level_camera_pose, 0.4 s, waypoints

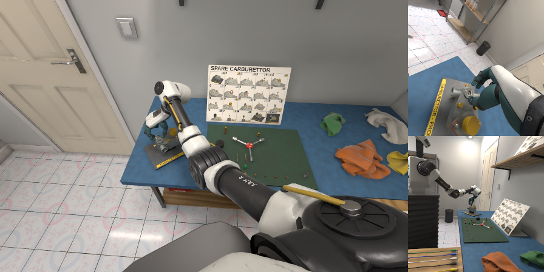R -198 570 484, -6 100 -3, -96 -6 -27, 26, tips 15 26 125, 23 67 126, 6 67 126, -10 40 66, -22 39 59. Base. Head -26 49. Camera 694, 0 76 65, 100 -1 0
R450642371494600497404494473026t500500500i500500500m500500500r500500500l500500500 B500500500 E500500

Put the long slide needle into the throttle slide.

R465636376494600498401494489023t500501500i500499500m500498500 E501500
